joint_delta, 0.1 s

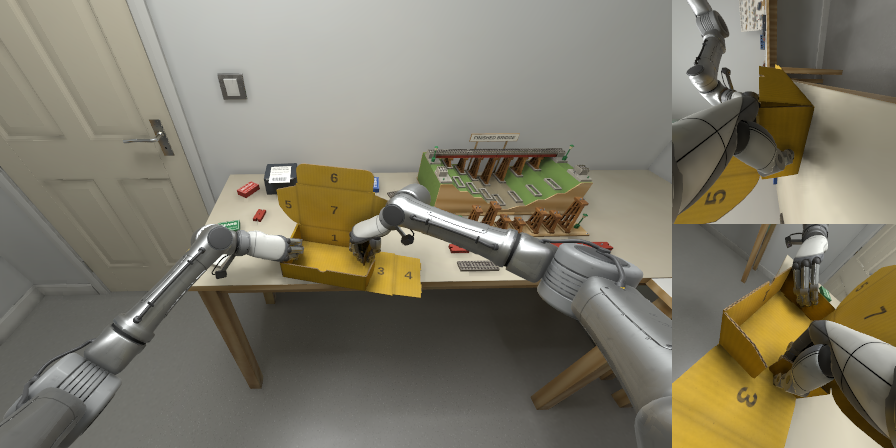R joints 55 38 -60 86 80 -57 -31, 683 -99 868, 5 -7 -100, 19 98 -6, 0, tips 17 40 134, 23 56 134, 6 54 133, -12 53 130. L joints 30 31 -26 92 82 -53 -102, 707 116 883, 69 -34 -63, 35 93 -11, 7, tips 17 -42 132, 24 -65 134, 7 -65 134, -11 -65 131. Torso joints 774. Base. Camera 132 -2 1481, 75 -2 -66, -2 -100 0

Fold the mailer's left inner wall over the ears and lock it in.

R495493493486501501487500t502521493i499491496m500500500r500500500 L497493500483507507468494t500492497i500506498m500503500r500501499 T498 B500500500
